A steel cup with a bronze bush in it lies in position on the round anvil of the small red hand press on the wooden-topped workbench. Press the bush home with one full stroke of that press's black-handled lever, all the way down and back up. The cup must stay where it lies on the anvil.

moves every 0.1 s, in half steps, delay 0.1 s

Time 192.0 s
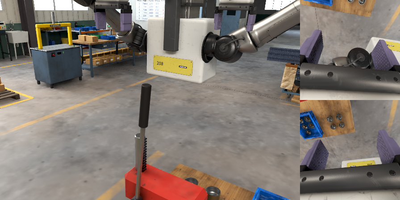C520 R474513450500600500418500558094e435480521 L571512459500600500418500558094e651482469

hold
B500505506
B500516521
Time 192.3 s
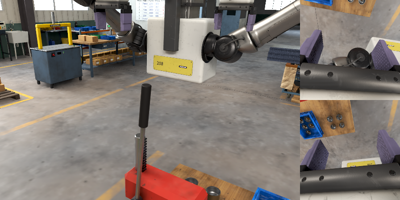C520 R474513450500600500418500557094e435480521 L571513459500600500418500558094e651482469

B500530539
B501541551
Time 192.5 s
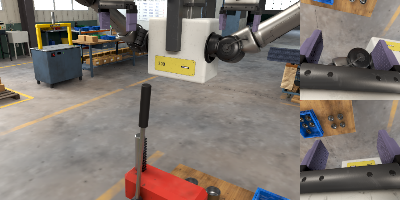C520 R481513446500600500416500554094e438480517 L578513458500600500416500555094e655482470

B502544554
B503538548
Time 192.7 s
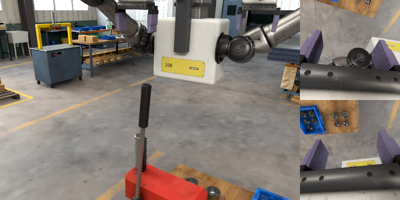C520 R497513435500600500412500547094e447480505 L593513456500600500412500548094e667482474

B503525533
B502510514
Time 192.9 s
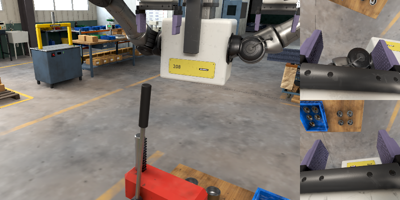C520 R512513427500600500409500541094e458480492 L605512454500600500409500542094e679482478

hold
hold
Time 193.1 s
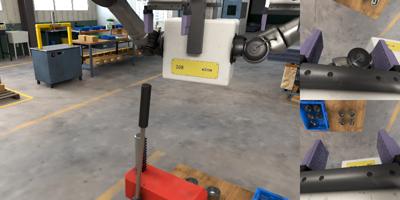C520 R514513426500600500408500540094e462480487 L607512454500600500408500540094e683482480

hold
hold
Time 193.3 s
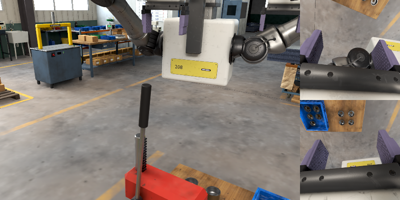C520 R513513426500600500408500540094e461480488 L607512454500600500409500541094e683482479

hold
R496512482493502507470
R492524465485506512500
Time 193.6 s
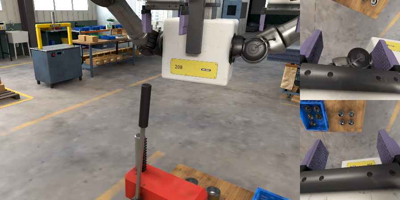C520 R513513426500600500408500540094e461480488 L606512454500600500409500541094e683482480

R491534449477508516500
R488536441474508519500
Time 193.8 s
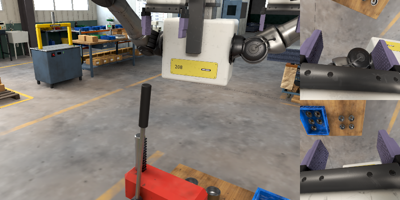C520 R512515423496600495409498542094e462481487 L607512454500600500409500541094e683482480

R488540437472508521500
R486540437472508521500e527500485
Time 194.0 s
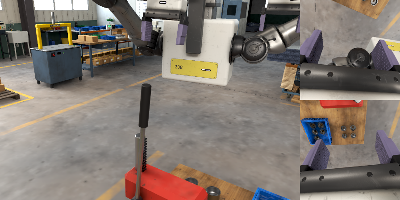C520 R511519417489598486411496545084e464481485 L607512454500600500409500541094e683482480

R488540439472508521500e528502483
R488536441472510521500e528506481
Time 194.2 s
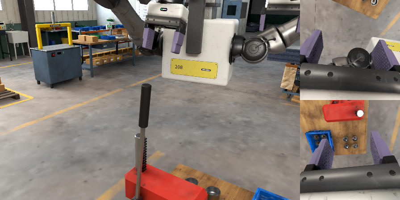C520 R510523410481595477413494548066e467482484 L607513454500600500409500541094e683482480

R491532447476508518500e526508481
R491528455479506516500
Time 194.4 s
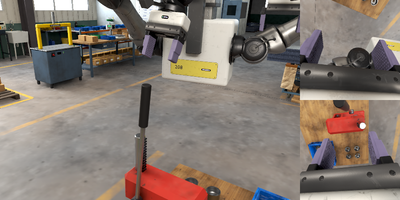C520 R509527404473591468415493552064e470482482 L607512454500600500409500541094e683482480

R492522465483504512500
R493516475487504509500
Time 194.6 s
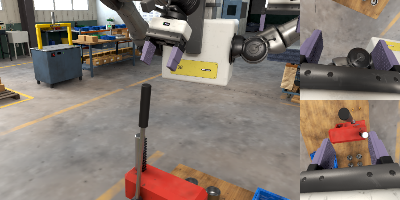C520 R508530399467586462417492555064e472483480 L607512454500600500409500541094e683482480

R497508486
hold
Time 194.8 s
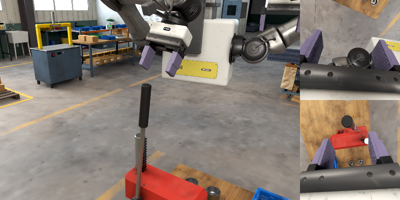C520 R507532396463583459418492556064e474484479 L607512454500600500409500541094e683482480

hold
hold
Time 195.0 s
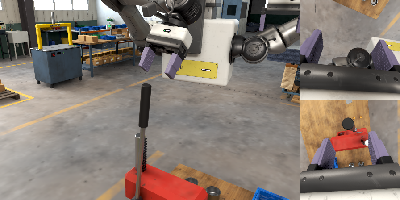C520 R507533395462583458418491557064e474484478 L607512454500600500409500541094e683482480

R489526487
R477550474
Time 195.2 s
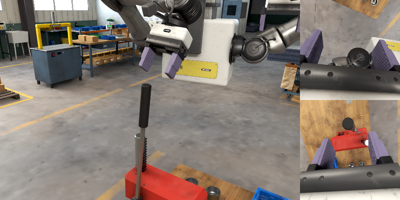C520 R507533395463583458418492556064e474484478 L607512454500600500409500541094e683482480

R471566467
R471562469498500500460e494536480
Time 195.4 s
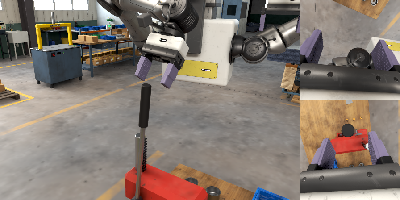C520 R504539391463583458418491557064e473488476 L607513454500600500409500541094e683482480

R475556472498500500460e496530484
R482540480500500500460e499524488
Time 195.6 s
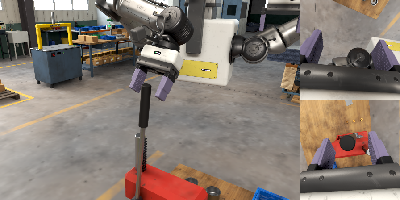C520 R501546388462582458418492557064e472492474 L607512454500600500409500541094e683482480

R489522489
R496508496
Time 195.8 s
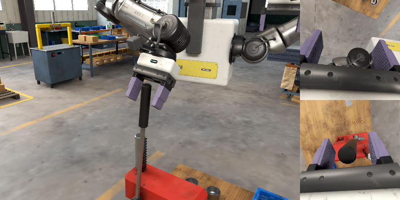C520 R499550386463583458418492557060e472495473 L607513454500600500409500541094e683482480

R498500498500500500460
R500500500500500500460
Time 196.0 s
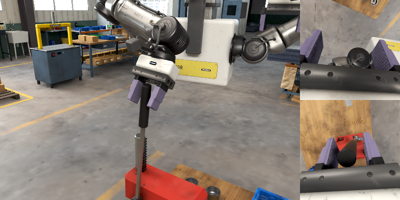C520 R499550386463583458418492557042e472495472 L607512454500600500409500541094e683482480

R502500500500500500462
hold
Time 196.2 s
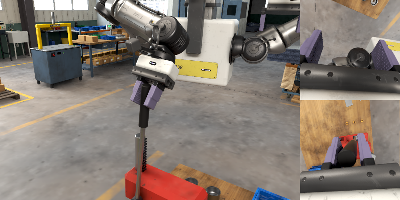C520 R499550386463583458418492557024e472496472 L607512454500600500409500541094e683482480

hold
R479498514495500492500
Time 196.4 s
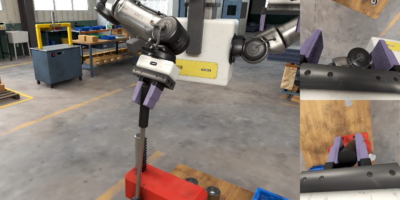C520 R499550386463583458418492557022e472496472 L607512454500600500409500541094e683482480

R459498528488500485500
R438500544484500477500
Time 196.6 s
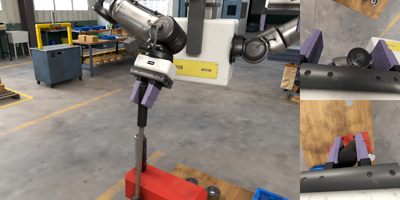C520 R497550388465583456418495557022e470495473 L607512454500600500409500541094e683482480

R427504551481500472500e389494571
R417512558481500468500e382506584
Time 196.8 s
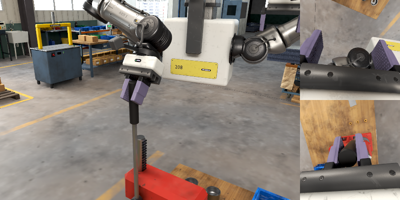C520 R490550392472582451418506557022e460494479 L607512454500600500409500541094e683482480

R416520561479500468500e381522592
R414528561479500466500e385540596
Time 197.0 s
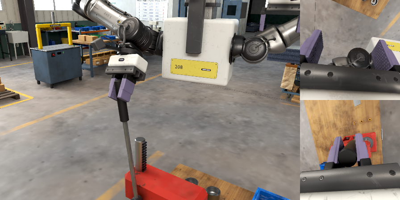C520 R481552398481581444419519555022e448494487 L607513454500600500409500541094e683482479

R415534559481500466500e395550599
R417542556481500466500e405564600
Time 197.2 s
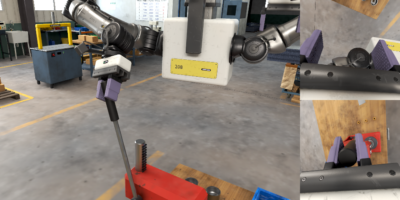C520 R472554404490577438422533553022e436498497 L607512454500600500409500541094e683482479

R419548556479500466500e416574601
R423556554479500466500e427580600
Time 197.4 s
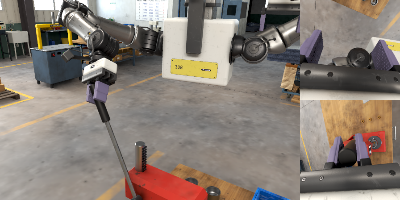C520 R464559410499573432426546550022e426504507 L607512454500600500409500541094e683482480

R427562551479500466500e441582596
R428568547479500466500e453582593
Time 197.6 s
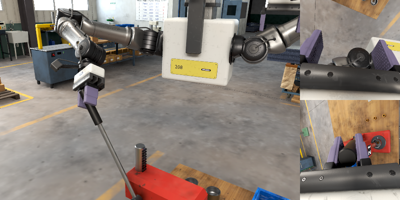C520 R457564415507567426432558546022e418512518 L607512454500600500409500541094e683482480

R432574545479500466500e466576584
R438580542479500466500
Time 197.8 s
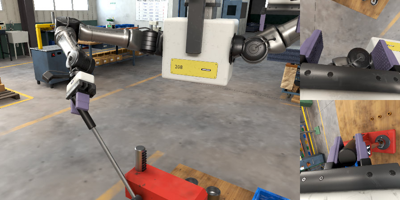C520 R450571420515560421440569540022e413520527 L607512454500600500409500541094e683482480

R442586540479500466500
R447590535479502466500
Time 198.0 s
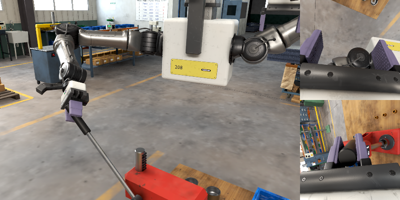C520 R443579425522551417448578534022e410528535 L606513454500600500409500541094e683482480

R453594531481502466500
R460592526481500468500
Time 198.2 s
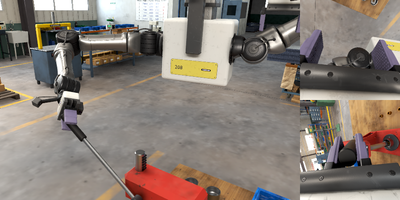C520 R438589428527541413458586528022e409536541 L606513454500600500409500541094e683482480

R466588521481500470500
R474582517483500474500
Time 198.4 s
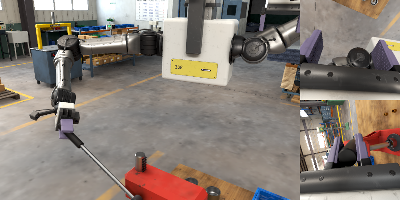C520 R434598431531532411467592521022e409542543 L607513454500600500409500541094e683482480

R479572512486500477500
R485560508488502481500
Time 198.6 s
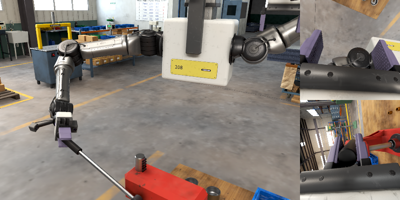C520 R432606432534523409476596515022e410548542 L607513454500600500409500541094e683482480

R488552505490502483500
R492542503493500487500
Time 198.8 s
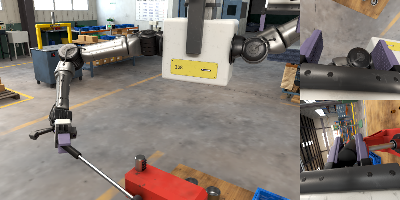C520 R431611433535517408482598512022e411552541 L607513454500600500409500541094e683482480

R494532503495500488500
R496520500
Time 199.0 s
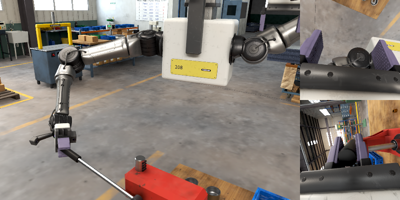C520 R430615434536514408485599509022e412556539 L607513454500600500409500541094e683482480

hold
hold
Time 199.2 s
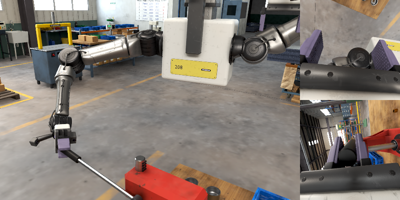C520 R430615434536514408485599509022e412556539 L606513454500600500409500541094e683482480

R502486496504500504500
R505458493511500513500
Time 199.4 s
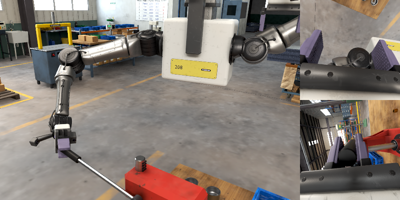C520 R430615434536514408485598509022e412556539 L607513454500600500409500541094e683482480

R515428486516500523500e489446515
R520416482519500526500e491440511
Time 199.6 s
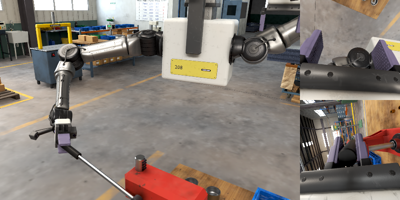C520 R431608433534521408479597515022e411553541 L607513454500600500409500541094e683482480

R528412477519500528500e492436505
R532414475519500528500
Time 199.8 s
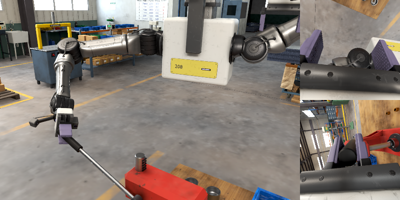C520 R434598431531532410468592522022e410546543 L607513454500600500409500541094e683482479

R539416470521500528500
R543420466519500528500e506432457
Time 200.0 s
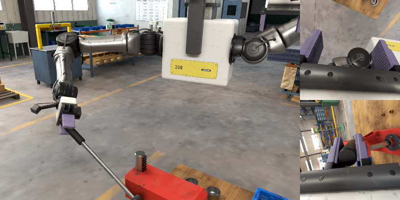C520 R438589428527542413458586529022e409539543 L607512454500600500409500541094e683482480

R547426463519500528500e511426447
R552428461521500528500e519428432
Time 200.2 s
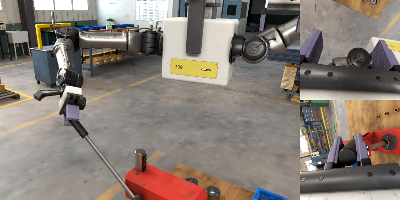C520 R443580425521551417449578535022e410532539 L607512454500600500409500541094e683482480

R556434456519500528500e527432425
R560438454519500528500e536432416
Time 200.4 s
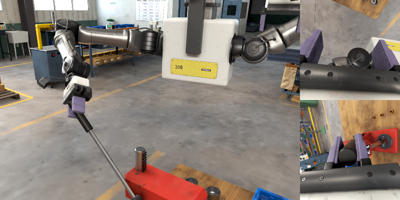C520 R449572421515560422441569541022e412523532 L607512454500600500409500541094e683482480

R564444451519500528500e546430413
R565450449519500530500e557430408
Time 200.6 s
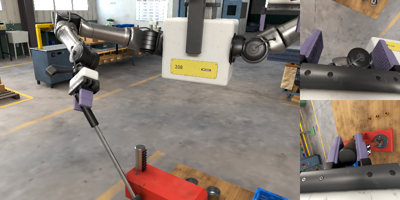C520 R456565416508568427433558546022e415515523 L607512454500600500409500541094e683482480

R569456447519500530500e569434405
R571460445519500530500e581440404
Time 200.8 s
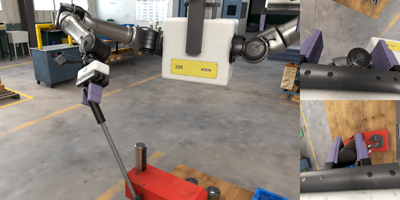C520 R464559411500574432427547550022e422507513 L607512454500600500409500541094e683482480

R573468445519500530500e591448407
R575474444519500530500e598458410
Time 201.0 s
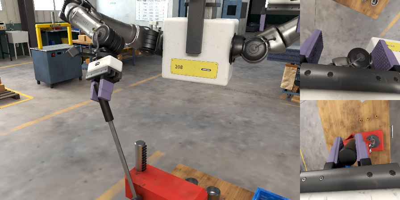C520 R472554405492578438423534554022e430500503 L607513454500600500409500541094e683482480

R571482445517500528500e598472416
R567488449515500527500e597482424
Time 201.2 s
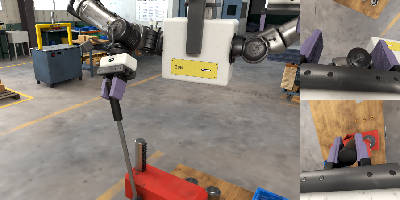C520 R480551399483582445420521556022e441495493 L607512454500600500409500541094e683482480

R558494454512500523500e590492435
R550498459510500521500
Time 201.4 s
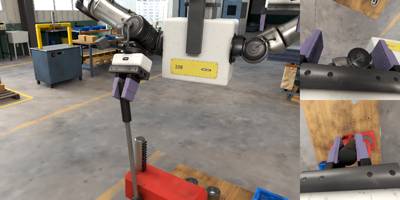C520 R488550394475583450418510557022e452493485 L607512454500600500409500541094e683482480

R541502466508500517500
R533502471506500516522
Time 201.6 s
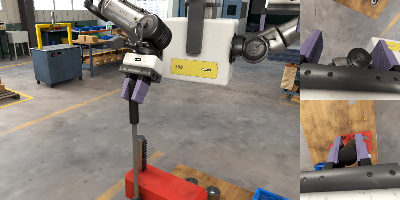C520 R493550390469584455418501557022e461493479 L607512454500600500409500541094e683482480

R524504478503500512500
R516504482503500508500
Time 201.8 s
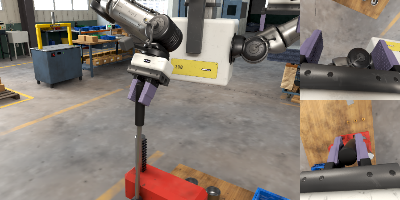C520 R497550388465584457418495557022e468494475 L607512454500600500409500541094e683482480

R507504489
R500502496498500502500
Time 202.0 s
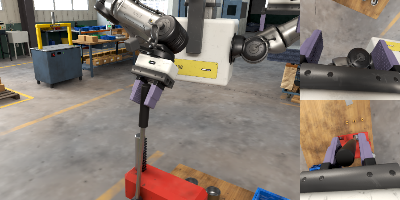C520 R499550386463583459418492557035e472495473 L607512454500600500409500541094e683482479

R500500500
hold
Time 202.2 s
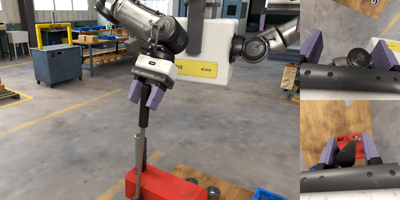C520 R498550386463583458418492557044e472495473 L606512454500600500409500541094e683482479

hold
hold
R511478511500500500540
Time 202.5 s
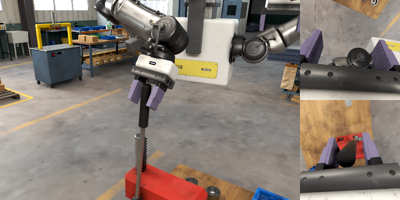C520 R499550386463583458418492557044e472495473 L607512454500600500409500541094e683482479

R520456522500500500540e506466518
R527436531500500500540e508454523
